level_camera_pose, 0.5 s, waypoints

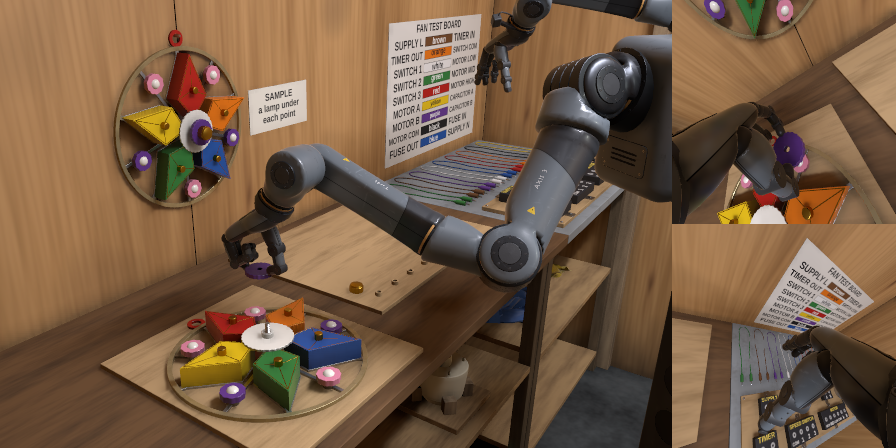R 383 243 1569, 0 100 0, -30 0 95, 96, tips 17 -13 122, 29 106 123, 6 107 125, -18 107 121. L -138 485 1011, 8 100 -3, 91 -9 -40, 26, tips 17 -17 108, 27 -75 109, 6 -45 63, -14 -43 56. Base. Camera 586, 0 36 93, 100 0 0
R596561642500600500470500595096t500500500i500500500m500500500r500500500 L466621503508600497591491460026t500500500i500500500m500500500r500500500 B500500500

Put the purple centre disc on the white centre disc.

L471623474510599497595490472011t501496499i500505499
